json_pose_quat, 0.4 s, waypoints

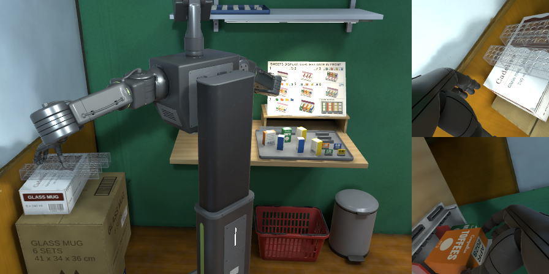R 514 -465 126, 37 -26 -89, 65 76 5, 36, tips 11 6 104, 14 71 105, 5 38 53, -9 36 47, -18 35 42. L 342 429 181, 0 0 -100, -90 -43 0, 81, tips 13 10 103, 18 -89 104, 3 -90 105, -11 -90 102, -24 -88 86. Base. Camera -922 800 802, 69 -60 -40, -66 -75 0
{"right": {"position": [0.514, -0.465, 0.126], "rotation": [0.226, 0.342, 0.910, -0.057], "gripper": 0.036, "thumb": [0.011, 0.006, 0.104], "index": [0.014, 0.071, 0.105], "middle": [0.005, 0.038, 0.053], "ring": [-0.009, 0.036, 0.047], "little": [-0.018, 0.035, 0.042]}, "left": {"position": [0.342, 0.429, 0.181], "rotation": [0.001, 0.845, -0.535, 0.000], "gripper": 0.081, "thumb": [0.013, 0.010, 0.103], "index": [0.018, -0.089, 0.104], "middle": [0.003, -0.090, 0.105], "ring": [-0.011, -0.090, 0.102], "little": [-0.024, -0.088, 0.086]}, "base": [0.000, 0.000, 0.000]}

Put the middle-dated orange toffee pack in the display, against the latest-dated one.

{"right": {"position": [0.544, -0.488, 0.090], "rotation": [0.222, 0.347, 0.910, -0.040], "gripper": 0.021, "thumb": [0.012, 0.020, 0.103], "index": [0.014, 0.056, 0.104], "ring": [-0.008, 0.035, 0.047]}, "left": {"rotation": [0.000, 0.845, -0.535, 0.000]}}
